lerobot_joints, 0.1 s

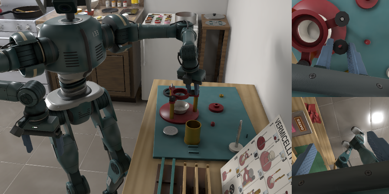R joints 108 68 -108 115 -85 86 -88, 404 -312 1013, 0 -1 -100, -72 -69 1, 96. L joints 90 59 -90 104 -99 106 -30, 435 344 1012, -8 29 -95, 96 27 0, 27. Torso joints 432. Base. Camera 1151 -480 1608, -68 53 -50, 62 78 -1
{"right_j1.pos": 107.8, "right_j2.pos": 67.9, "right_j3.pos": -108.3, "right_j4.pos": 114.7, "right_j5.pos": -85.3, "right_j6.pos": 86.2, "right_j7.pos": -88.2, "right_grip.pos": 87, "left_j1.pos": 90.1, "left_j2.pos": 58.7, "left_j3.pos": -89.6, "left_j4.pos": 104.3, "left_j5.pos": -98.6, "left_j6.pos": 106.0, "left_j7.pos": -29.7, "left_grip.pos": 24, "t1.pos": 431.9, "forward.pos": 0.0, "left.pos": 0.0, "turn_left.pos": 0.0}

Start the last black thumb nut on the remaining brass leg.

{"right_j1.pos": 107.8, "right_j2.pos": 67.8, "right_j3.pos": -108.3, "right_j4.pos": 114.7, "right_j5.pos": -85.3, "right_j6.pos": 86.2, "right_j7.pos": -88.2, "right_grip.pos": 87, "left_j1.pos": 90.8, "left_j2.pos": 63.0, "left_j3.pos": -87.9, "left_j4.pos": 109.7, "left_j5.pos": -94.7, "left_j6.pos": 109.3, "left_j7.pos": -19.5, "left_grip.pos": 0, "t1.pos": 431.9, "forward.pos": 0.0, "left.pos": 0.0, "turn_left.pos": 0.0}
